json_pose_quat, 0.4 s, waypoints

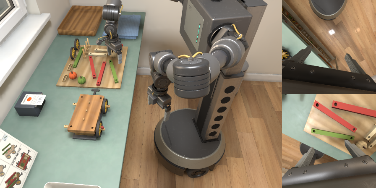R 519 -189 900, 0 0 -100, 49 -87 0, 100. L 364 298 941, 0 0 -100, -41 91 0, 110. Base. Camera 559 963 1761, -12 -68 -72, -98 18 0
{"right": {"position": [0.519, -0.189, 0.900], "rotation": [0.001, -0.968, -0.251, 0.000], "gripper": 0.100}, "left": {"position": [0.364, 0.298, 0.941], "rotation": [0.001, -0.207, 0.978, -0.002], "gripper": 0.110}, "base": [0.000, 0.000, 0.000]}

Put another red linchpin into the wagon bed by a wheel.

{"right": {"position": [0.497, -0.269, 0.892], "rotation": [0.000, -0.996, -0.090, 0.000], "gripper": 0.040}, "left": {"position": [0.364, 0.297, 0.941]}}
